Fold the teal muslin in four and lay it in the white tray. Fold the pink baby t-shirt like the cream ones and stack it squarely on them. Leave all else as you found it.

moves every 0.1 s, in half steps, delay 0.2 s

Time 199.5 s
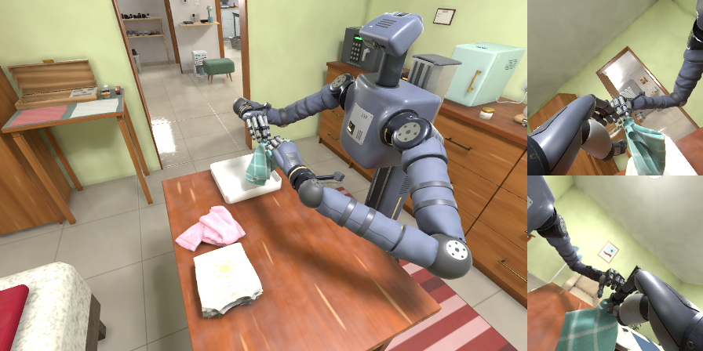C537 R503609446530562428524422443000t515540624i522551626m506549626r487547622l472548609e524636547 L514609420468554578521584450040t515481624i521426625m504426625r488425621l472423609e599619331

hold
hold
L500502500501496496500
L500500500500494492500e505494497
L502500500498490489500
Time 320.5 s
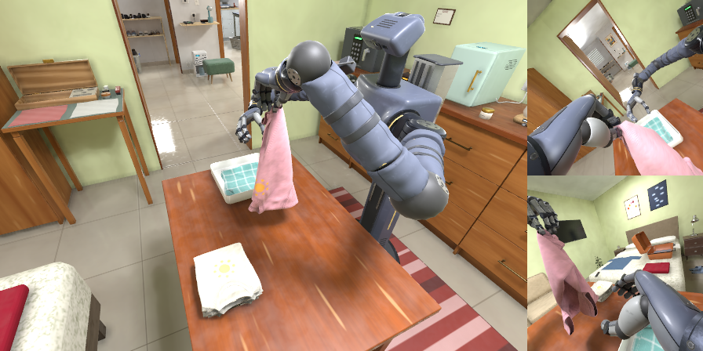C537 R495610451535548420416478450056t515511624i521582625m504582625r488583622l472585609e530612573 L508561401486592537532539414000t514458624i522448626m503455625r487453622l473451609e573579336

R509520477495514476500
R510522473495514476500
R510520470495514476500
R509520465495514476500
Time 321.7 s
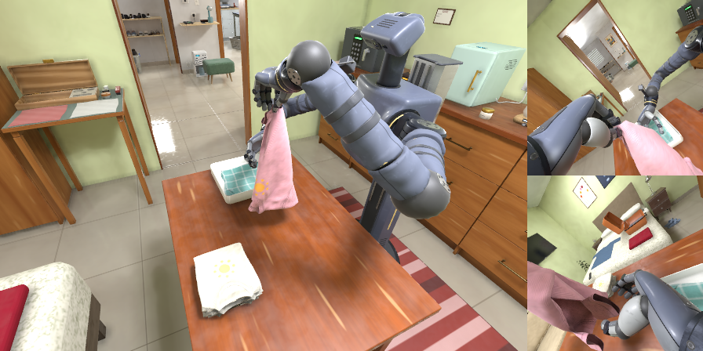C537 R502620429529526408405514474056t515511624i521582625m504582625r488583622l472585609e526632553 L508561401486592537532539414000t514458624i522448626m503455625r487453622l473451609e573579336

R507508477
hold
R502504498
hold
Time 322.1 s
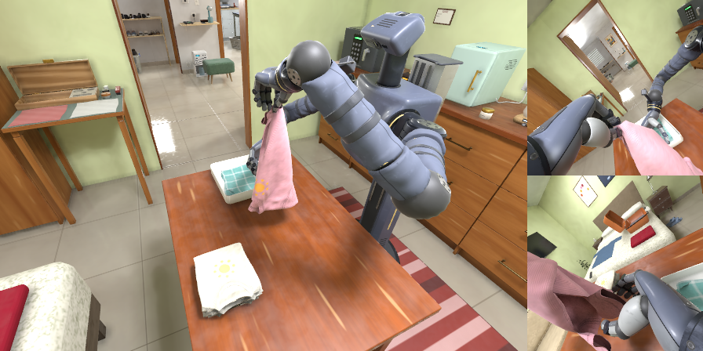C537 R504622422529526408405514474056t515511624i521582625m504582625r488583622l472585609e525635548 L508561401486592537532539414000t514458624i522448626m503455625r487453622l473451609e573579336

hold
Rt500505500i500496500m500496500r500496500l500497500
Ri500495500m500495500r500495500l500496500
Rt500505500i500495500m500495500r500495500l500496500
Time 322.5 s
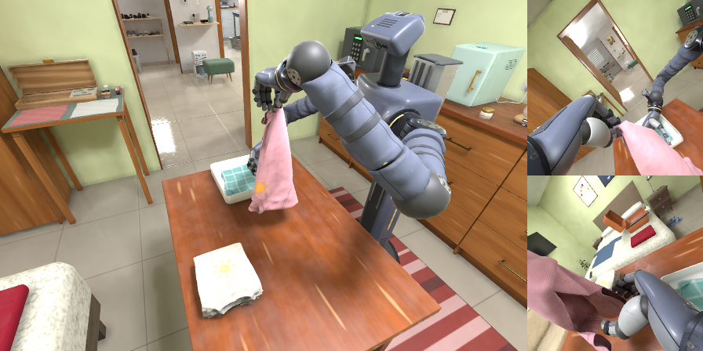C537 R504622422529526408405514474055t515512624i521581625m504582625r488582622l472585610e525635548 L508561401486592537532539414000t514458624i522448626m503455625r487453622l473451609e573579336

Rt500504500i500495500m500495500r500495500l500496500
Rt500504500i500495500m500495500r500495500l500496500
Rt500504500i500495500m500495500r500495500l500496500
Rt500504500i500495500m500495500r500495500l500496500
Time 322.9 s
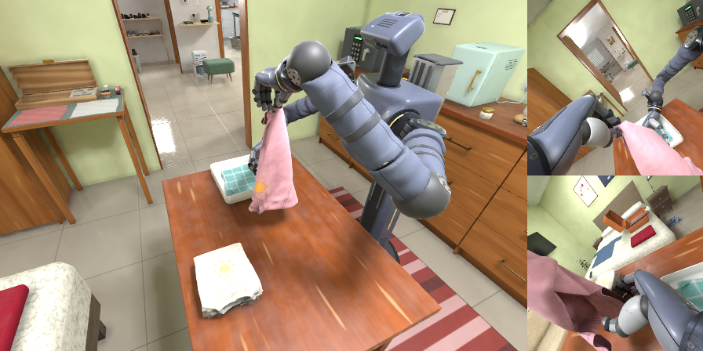C537 R504622422529526408405514474042t515518624i521574625m504575625r488575622l472579610e525635548 L508561401486592537532539414000t514458624i522448626m503455625r487453622l473451609e573579336

Rt500504500i500495500m500495500r500495500l500496500
Rt500504500i500495500m500495500r500495500l500496500
Rt500504500i500495500m500495500r500495500l500496500
Rt500504500i500495500m500495500r500495500l500495500
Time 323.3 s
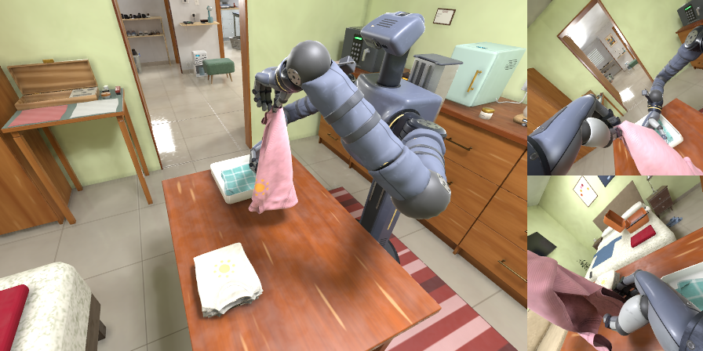C537 R504622422529526408405514474031t515522624i521568625m504568625r488569622l472574609e525635548 L508561401486592537532539414000t514458624i522448626m503455625r487453622l473451609e573579336

Rt500504500i500494500m500495500r500495500l500495500
Rt500504500i500494500m500495500r500495500l500495500
Rt500505500i500494500m500495500r500495500l500494500
Rt500505500i500494500m500495500r500495500l500494500
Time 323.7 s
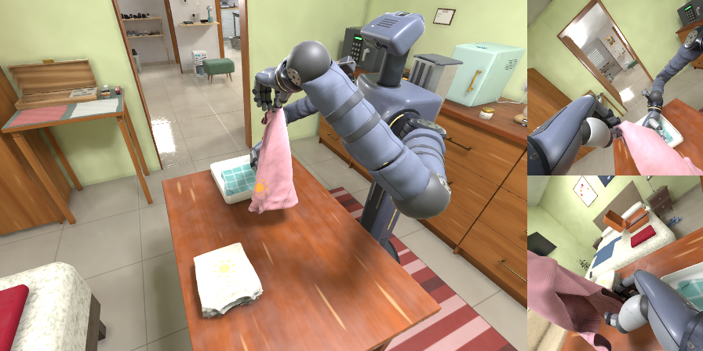C537 R504622422529526408405514474020t515527624i521561626m504562625r488563622l472568610e525635548 L508561401486592537532539414000t514458624i522448626m503455625r487453622l473451609e573579336

Rt500505500i500494500m500495500r500495500l501494500
Rt500505500i500494500m500494500r500495500l501494500
Rt499505500i500494500m500494500r500495500l500494500
Rt499505500m500495500r500495500l500494500
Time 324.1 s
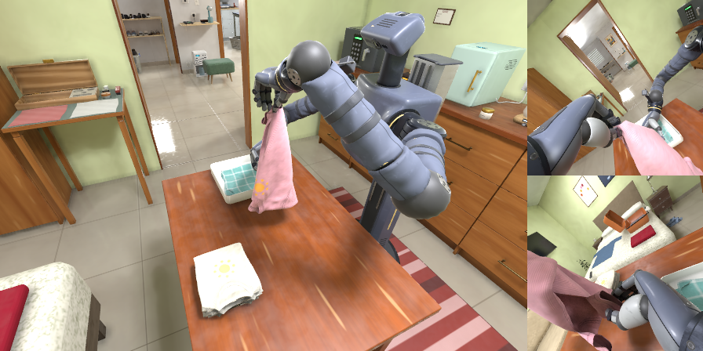C537 R504622422529526408405514474007t516533624i521554626m504556626r488556622l473560610e525635548 L508561401486592537532539414000t514458624i522448626m503455625r487453622l473451609e573579336

Rt500505500i500494499m500494500r500495500l500494500
Rt500506500m500494500r500494500l500494500
Rt500507499l500494499
Rt501509497i500495498m500497498
